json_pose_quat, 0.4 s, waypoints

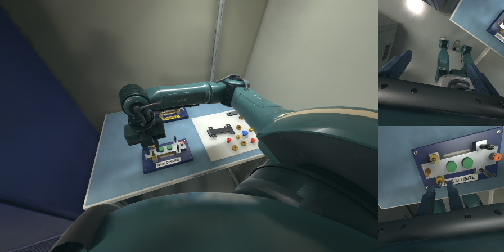R 384 -83 94, 1 0 -100, -29 -96 0, 24. L 300 217 336, 0 0 -100, 0 -100 0, 110. Base. Head -34 46. Camera 96 -46 476, 58 -40 -71, -57 -82 0
{"right": {"position": [0.384, -0.083, 0.094], "rotation": [0.000, 0.989, -0.146, 0.003], "gripper": 0.024}, "left": {"position": [0.300, 0.217, 0.336], "rotation": [0.000, 1.000, 0.001, 0.000], "gripper": 0.110}, "base": [0.000, 0.000, 0.000], "head": [-0.601, 0.795]}

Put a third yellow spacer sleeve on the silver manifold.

{"right": {"position": [0.368, -0.143, 0.118], "rotation": [0.001, 0.989, -0.146, 0.002]}, "left": {"position": [0.300, 0.217, 0.337]}, "head": [-0.599, 0.794]}
